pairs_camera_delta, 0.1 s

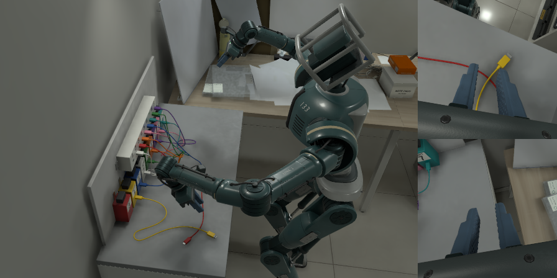R 52 -352 1812, -58 56 59, 13 -65 75, 22. L -32 228 1356, 48 66 58, 4 65 -76, 25. Base. Camera 1175, 2 -76 -65

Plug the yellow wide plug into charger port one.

R: position x=+0 y=+0 z=+0 | L: position x=+9 y=+15 z=-1 rotation rx=-0.1 ry=+6.9 rz=+6.6 | base forward=+0 left=+0 turn_left=+0.0
